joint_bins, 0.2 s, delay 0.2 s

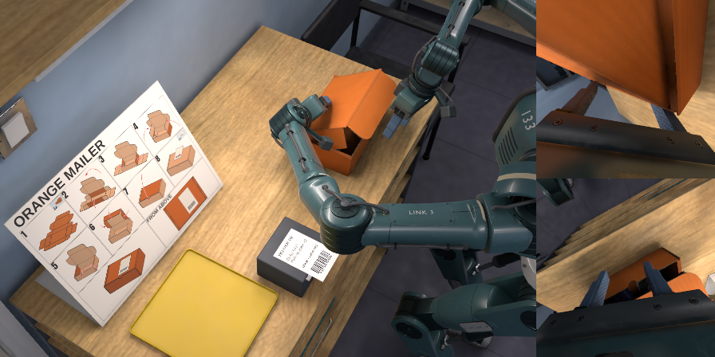R joints 90 29 -89 124 77 -81 107, 368 -27 103, 21 18 -96, 18 96 21, 60. L joints 84 32 -97 77 130 -44 -5, 565 24 84, 10 -76 -64, 51 59 -63, 90. Torso joints 366. Base. Camera 160 909 1143, 30 -51 -81, -86 -51 0

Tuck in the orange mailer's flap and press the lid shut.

128 128 128 128 128 128 129 139 128 128 128 128 128 128 128 210 128 128 128 128
